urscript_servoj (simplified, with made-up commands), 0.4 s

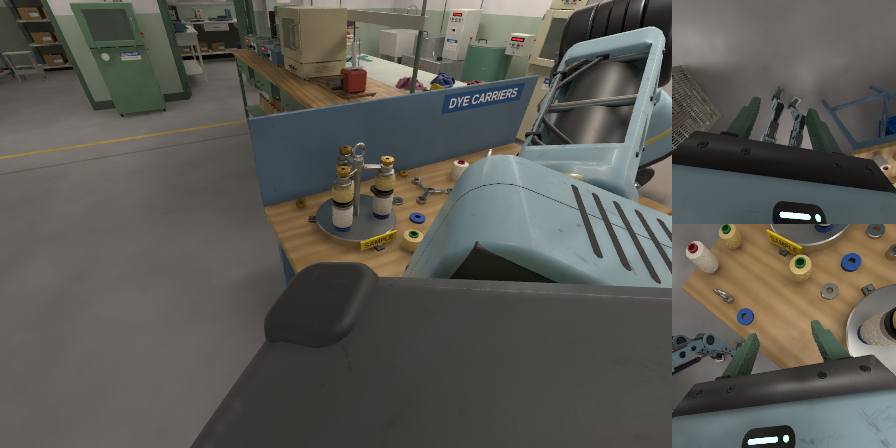R joints 35 121 -128 83 -126 -76 28, -14 -714 163, 63 8 -78, 13 -99 0, 73. L joints 125 56 -81 120 -73 104 -96, 398 253 317, 0 1 -100, 31 -95 -1, 64. Torso joints 450. Base. Head -66 38. Camera 123 -79 578, 32 -72 -61, -91 -41 0
right: servoj([0.6089, 2.1157, -2.2294, 1.4428, -2.2038, -1.3251, 0.4877])
right: rq_move(87)
left: servoj([2.1902, 0.9773, -1.4143, 2.0871, -1.2694, 1.8169, -1.6715])
left: rq_move(107)
set_torso([0.450])
set_base([0.000, 0.000, 0.0000])
set_head([-1.1493, 0.6605])

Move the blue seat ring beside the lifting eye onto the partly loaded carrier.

right: servoj([0.5789, 2.1283, -2.0752, 1.6302, -2.3495, -1.2620, 0.2711])
